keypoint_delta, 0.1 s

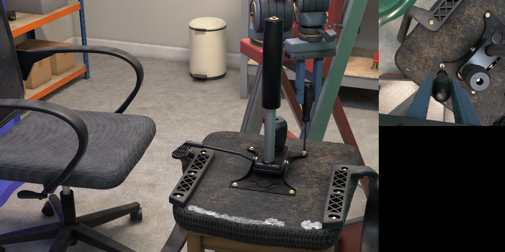R 311 638 1601, 1 100 -1, -96 0 -27, 33. Camera 1443, -1 41 91, 100 2 0

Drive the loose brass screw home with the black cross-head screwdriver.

R502495501488501499508500501
